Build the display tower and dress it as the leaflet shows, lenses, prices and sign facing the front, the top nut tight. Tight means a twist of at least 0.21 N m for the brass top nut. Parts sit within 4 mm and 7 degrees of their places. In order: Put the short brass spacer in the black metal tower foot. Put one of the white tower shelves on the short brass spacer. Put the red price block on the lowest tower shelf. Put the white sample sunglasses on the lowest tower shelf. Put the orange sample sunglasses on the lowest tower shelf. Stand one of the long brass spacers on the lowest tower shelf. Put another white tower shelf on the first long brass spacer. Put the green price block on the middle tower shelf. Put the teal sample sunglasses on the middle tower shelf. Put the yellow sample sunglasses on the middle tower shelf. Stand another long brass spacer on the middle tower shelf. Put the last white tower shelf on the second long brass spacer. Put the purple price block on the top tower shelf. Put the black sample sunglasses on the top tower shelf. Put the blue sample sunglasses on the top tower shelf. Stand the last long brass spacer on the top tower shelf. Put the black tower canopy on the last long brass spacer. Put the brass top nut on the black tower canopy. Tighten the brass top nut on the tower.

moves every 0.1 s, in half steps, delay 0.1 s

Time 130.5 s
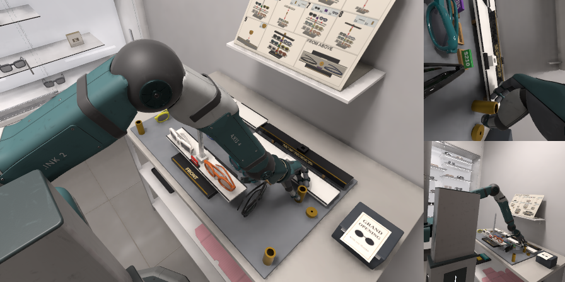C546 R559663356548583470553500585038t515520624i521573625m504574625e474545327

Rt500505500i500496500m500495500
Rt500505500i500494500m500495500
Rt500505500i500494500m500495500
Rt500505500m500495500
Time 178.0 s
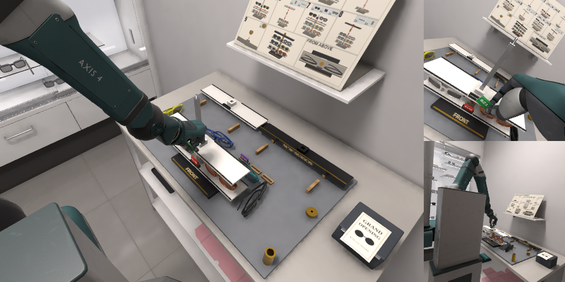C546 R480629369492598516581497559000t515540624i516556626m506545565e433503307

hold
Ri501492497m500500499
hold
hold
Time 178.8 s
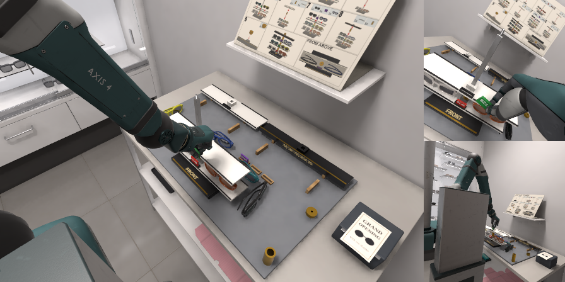C546 R483629366492598516581497559000t515540624i516556625m506545564e436503303

hold
hold
R497502516498498501500
R495504531497494503500
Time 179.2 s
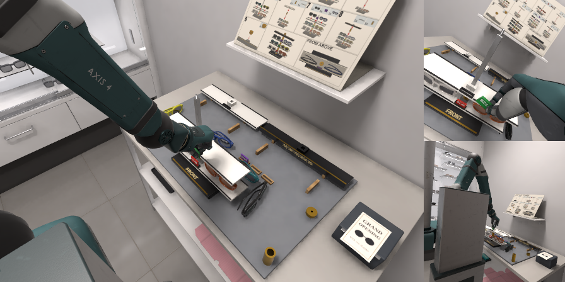C546 R483629366492598516581497559000t515540624i516556625m506545564e436503303

R493506549497492505500
R489508558497492505500
R490508547497492503500
R493506532499494503500
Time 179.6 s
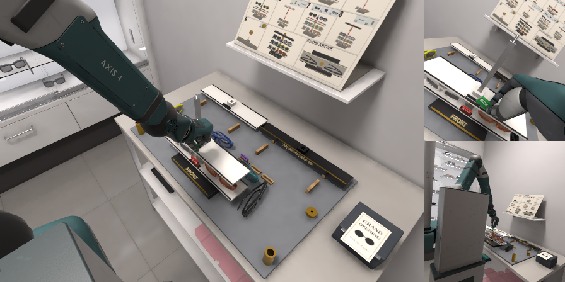C546 R482630375488598513578501563000t515540624i516556625m506545564e438505309

R495502518
hold
R499500503
hold
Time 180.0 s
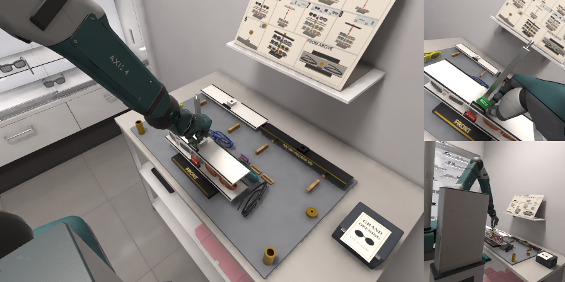C546 R481631379487598512576502565000t515540624i516556625m506545564e439506312

hold
R496504501
R497506503499500503500
R499508503
R498510501
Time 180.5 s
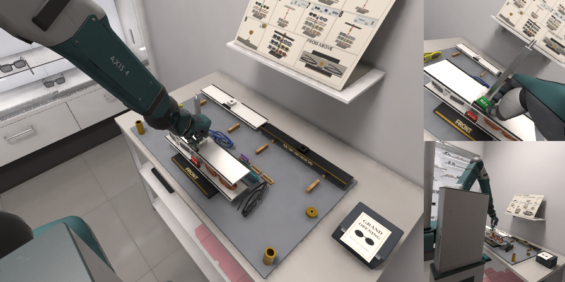C546 R481632380486598512576503565000t515540624i516556625m506545564e439506312

R500508500
R500506500
R500506500
R500506500
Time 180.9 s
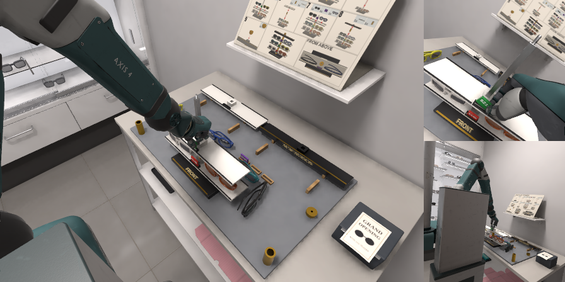C546 R481633380486598511576503565000t515540624i516556625m506545564e440507314

R500506500
R502504499
R501506497
R501506497
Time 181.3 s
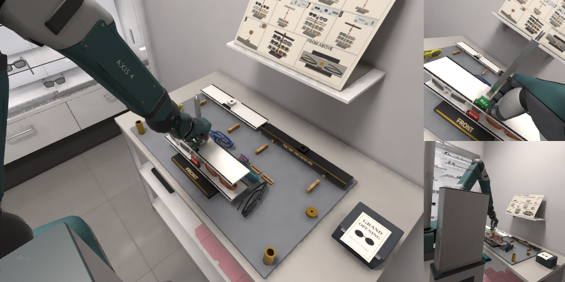C546 R481635380486598511576503565000t515540624i516556625m506545564e441508315

R500504500
hold
hold
hold
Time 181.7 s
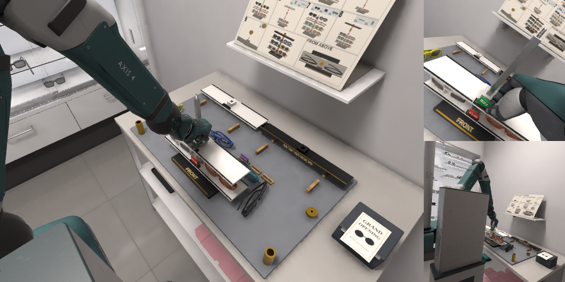C546 R481635380486598511576503565000t515540624i516556625m506545564e441508315

R499500498t501503499i501496499
R497498497t500501500i500500501
R497496497t500498500i500502500
R497492499t500496500i499504499
